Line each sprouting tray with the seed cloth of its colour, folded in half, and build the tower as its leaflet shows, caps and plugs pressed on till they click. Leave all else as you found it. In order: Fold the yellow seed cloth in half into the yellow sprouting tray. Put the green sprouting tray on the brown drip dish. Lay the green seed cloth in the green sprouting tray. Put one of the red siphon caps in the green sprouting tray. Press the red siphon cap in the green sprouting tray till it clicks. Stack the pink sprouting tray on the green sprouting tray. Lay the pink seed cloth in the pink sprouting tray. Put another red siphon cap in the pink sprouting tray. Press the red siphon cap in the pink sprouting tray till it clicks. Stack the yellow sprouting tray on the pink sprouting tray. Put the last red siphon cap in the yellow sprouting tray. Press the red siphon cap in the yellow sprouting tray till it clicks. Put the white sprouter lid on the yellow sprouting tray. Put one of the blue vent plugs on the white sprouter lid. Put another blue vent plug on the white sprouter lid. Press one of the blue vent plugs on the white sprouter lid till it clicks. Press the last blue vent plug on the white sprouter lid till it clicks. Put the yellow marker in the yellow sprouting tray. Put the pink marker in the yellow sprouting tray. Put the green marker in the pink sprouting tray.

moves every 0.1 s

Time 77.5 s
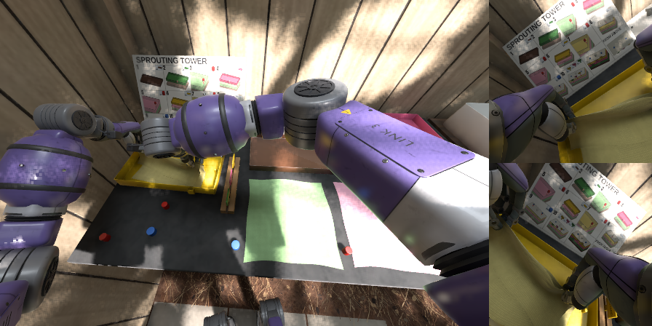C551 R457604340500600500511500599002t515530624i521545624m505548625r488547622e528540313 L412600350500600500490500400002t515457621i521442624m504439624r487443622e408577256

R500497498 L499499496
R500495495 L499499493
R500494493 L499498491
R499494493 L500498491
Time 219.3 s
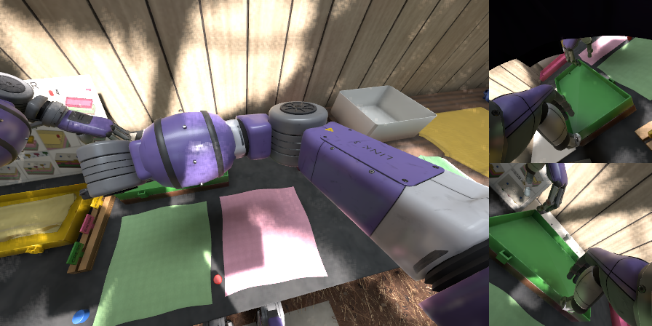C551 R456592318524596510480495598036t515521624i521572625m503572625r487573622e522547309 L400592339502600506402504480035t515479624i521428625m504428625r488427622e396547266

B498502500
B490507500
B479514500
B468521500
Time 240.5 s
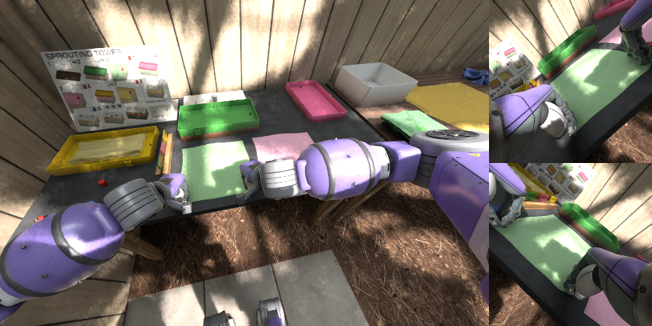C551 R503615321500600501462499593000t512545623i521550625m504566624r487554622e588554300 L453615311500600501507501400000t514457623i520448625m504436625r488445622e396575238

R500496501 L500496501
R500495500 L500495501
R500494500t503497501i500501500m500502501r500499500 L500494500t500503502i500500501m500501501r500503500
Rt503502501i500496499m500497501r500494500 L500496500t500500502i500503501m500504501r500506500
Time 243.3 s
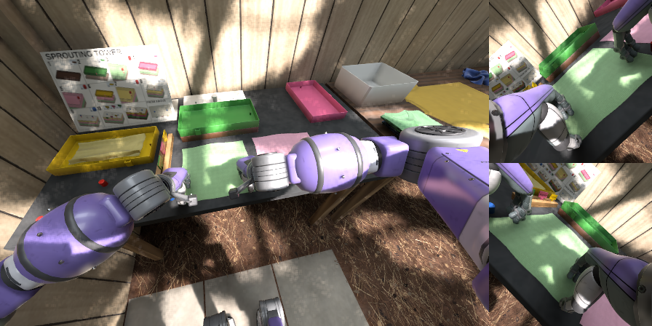C551 R502614325505600503462499593040t515519625i521574625m504574625r487575622e584554302 L453614315494600501507501400040t515481624i521426625m504426626r488426622e399576243

hold
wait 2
R500501500
R500503500 L500502500
R500503500 L500503500
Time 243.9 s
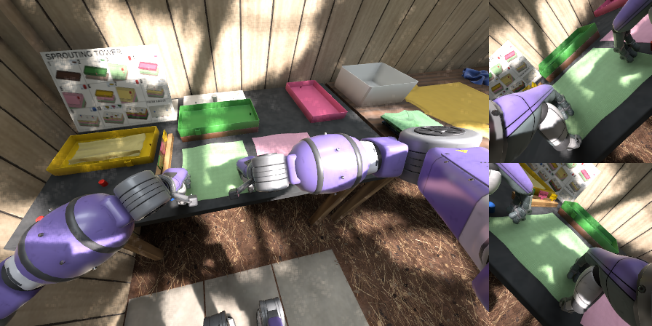C551 R502614325505600503462499593040t515519625i521574625m504574625r487575622e584554302 L453614315494600501507501400040t515481624i521426625m504426626r488426622e399576242

R500503500 L500503500
R500503500 L500503500
R500504500 L500503500
Ri500501500 L500504500
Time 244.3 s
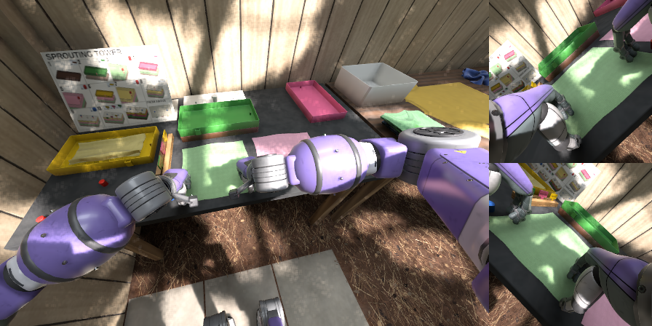C551 R501615325505600503462499593040t515519625i521573625m504574625r487575622e584554302 L453615315494600501507502400040t514481624i521426625m504426626r488426622e399577242

hold
Lt501500500
hold
R500503500t501501500
L499503500
Ri501502501 Lt502500501
hold
Rt501502500i501501501m500499500r500499500 Lm500501500r500501500
Rt500506500i500495500m500495500r500494500 L500503500499500500500t501495500i500504501m500505500r500506500
Ri500494500 Lt501494500
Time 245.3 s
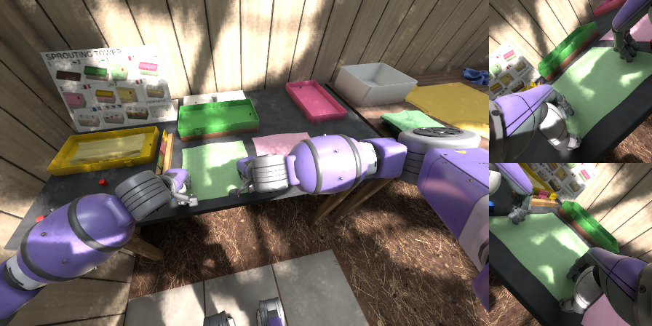C551 R501615325505600503462499593038t515519625i521573626m504573625r487573622e584554302 L453615315494600500507501400039t514480625i521426625m504427625r488427622e399577243

Rt500506500i500494500m500495500r500494500 Li500505500m500505500r500506500
Rt501506500i500494500m500495500r500494500 Lt500495500i500507500m500506500r500506500
Rt501507500i500493500m500495500r500494500 L499504499t500495500i500508500r500506500
Rt501508499i500492499m500495500r500494500 Lt500494500i500503500m500506500r500506500
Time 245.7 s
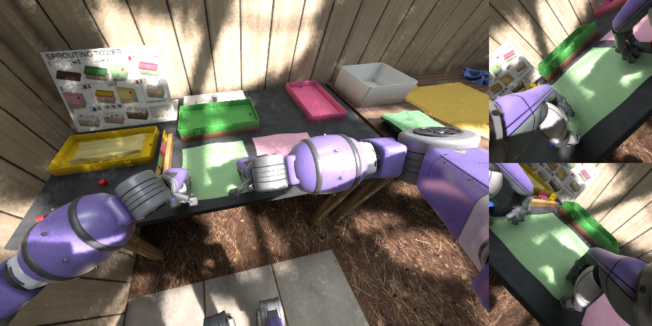C551 R501615325505600503462499593029t515523625i521568626m504566625r487565622e584554302 L453615315494600501507501400028t515474625i521429627m504434626r488435622e399577243

R501503499t500508499i500491499m500495500r500494500 Lt500494500i500502499m500506500r500506500
Rt500507500i500490499m500495500r500494500 Lt500495500m500506500r500506500
R501504498m500495500r500494500 Lt500494500m500506500r500506500
Rt500504500i500491499m500495500r500494500 L499503499t500494499m500506499r500506500
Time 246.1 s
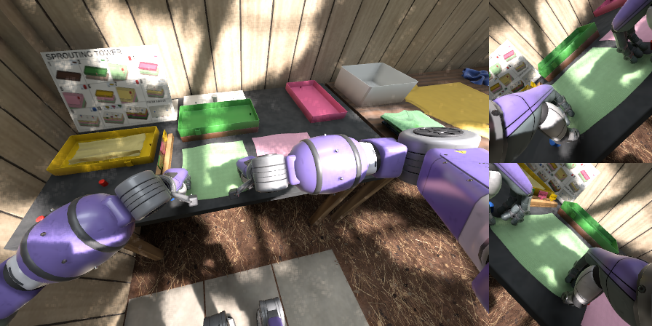C551 R501615326505600504462498593016t515530625i521563627m504560626r487558622e584554302 L453615315494600501507501400019t515469625i521429626m504441626r488442622e399577242

Rt500507500i500490499m500494500r500494500 Lt500493499m500506499r500506500
Rt500507499i500489498m500494499r500494500 Lt500493499m500505500r500506499
Rt500507499i499495498m500494499r500494499 Lm500504500r500506499
R501504497t500507499i499496498m500495500r500494499 Lt500494499m500505500r500505500
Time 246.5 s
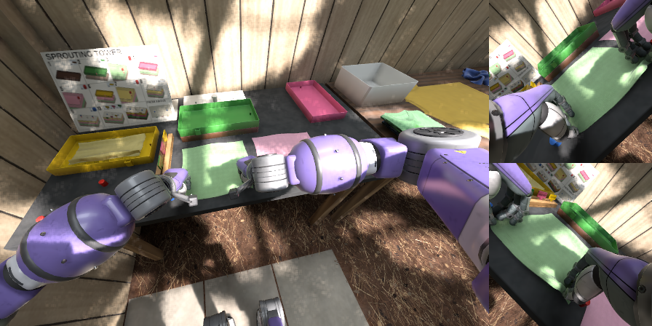C551 R501615326505600504463498593005t515536625i522560627m504553625r487551622e584554302 L453615315494600500507501400012t515466625i521430626m504447625r487450621e399577242

Rm500496500 Lt500493499m500505500
Rt500505500m500496500 Lm500505500r500502500
R501504499t500506500m500496500 Lt500492499
Rt500507500 Lt500493498i500503499m501503498r500494500
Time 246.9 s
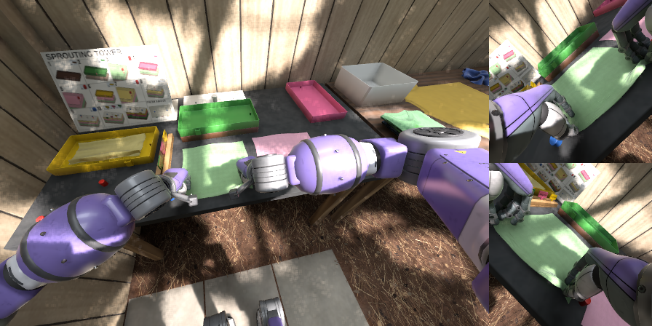C551 R501615325505600504462499593001t515539625i521561626m504549625r487547621e584554302 L453615315494600500507501400009t515464625i521430626m503450627r487453622e399577243

Rt500506499m500499500 L499504499t500489497i500506499m501505498r500495500
Rt501507497i500493498m500498499 Lt501485495i500508499m501507497
Rt501513496i500489497m500495498 Li500506499
R501503500t501516495i499487497
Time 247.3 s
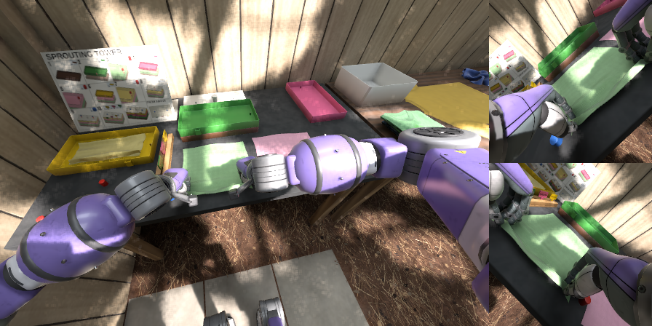C551 R501615325505600503462499593000t515541625i521559626m504548626r487547621e584554302 L453615315494600501507501400000t517457624i521437625m504449627r487448622e399577243

L500503499t499492497i500502499r500501500
R500504499m501496498 L500503499
R501504499
hold
hold
